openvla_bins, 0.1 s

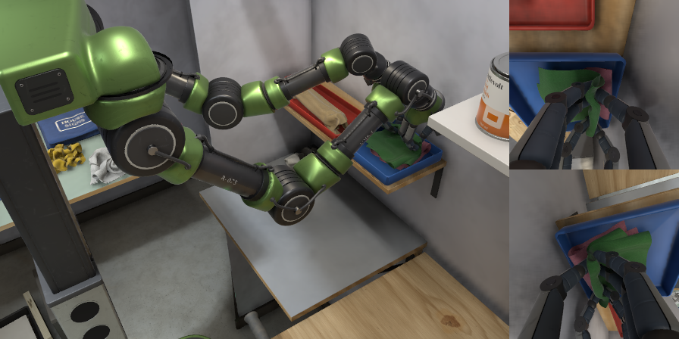R 399 -70 1205, 9 61 79, -92 36 -16, 0, tips 0 -8 146, 12 7 147, -12 7 148. L 362 -115 1264, 26 82 52, 88 -42 22, 0, tips 0 9 147, 12 -5 148, -12 -7 148. Base. Camera 1997, -7 -76 -64

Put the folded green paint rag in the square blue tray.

128 128 128 128 128 128 0 128 128 128 128 128 128 128 128 128 128 128 128 128 128 128 0 128 128 128 128 128 128 128 128 128 128 128 128
